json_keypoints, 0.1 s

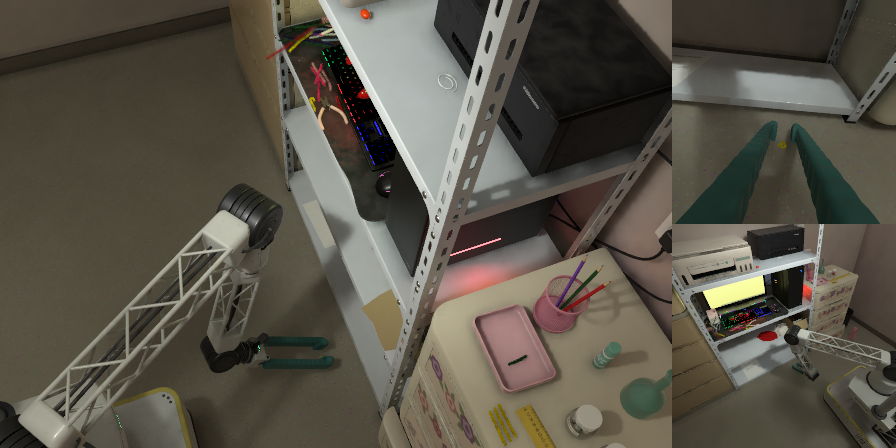R 786 267 63, 77 -4 -64, -5 -100 0, 36. Camera 521 -456 2138, 20 48 -85, 94 -35 2
{"arm": {"points": [693.8, 271.3, 139.4, 787.3, 295.1, 62.6, 784.7, 239.0, 62.6]}}

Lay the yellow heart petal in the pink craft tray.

{"arm": {"points": [678.7, 271.2, 125.1, 772.1, 294.7, 48.3, 769.4, 238.7, 48.4]}}
